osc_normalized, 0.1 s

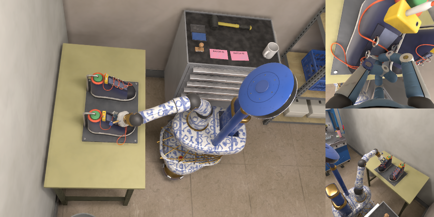R 611 129 152, 39 -36 -85, -14 -93 34, 13, tips 0 28 100, 8 1 135, -8 1 134. Base. Camera 627 930 1962, -14 -44 -89, -99 -2 17

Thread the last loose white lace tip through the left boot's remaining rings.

[0.006, 0.021, -0.010, 0.052, 0.004, 0.017, 1.00, 0.000, 0.000, 0.000, 0.000, 0.000, 0.000, 0.000, 0.000, 0.000, 0.000, 0.000, 0.000]
